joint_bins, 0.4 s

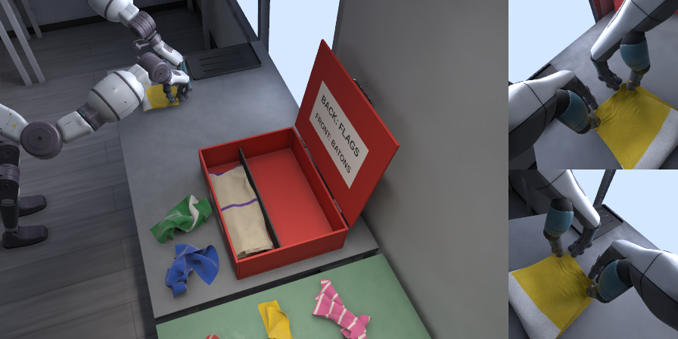R joints 81 33 -44 76 57 -70 6, 893 -202 29, -14 8 -99, 92 38 -10, 15, tips 21 40 153, 30 76 154, 6 76 154. L joints 122 12 -118 67 87 -37 43, 899 -96 30, -14 -7 -99, -92 37 11, 16, tips 21 -40 153, 30 -76 154, 6 -76 154. Torso joints 408. Base. Camera 756 -1591 1254, 20 59 -78, 95 -32 0

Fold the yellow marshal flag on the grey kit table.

125 127 131 127 124 146 124 33 128 128 128 128 128 128 128 128 128 123 129 134 127 99 135 143 34 128 128 128 128 128 128 128 128 128 128 128 128 128
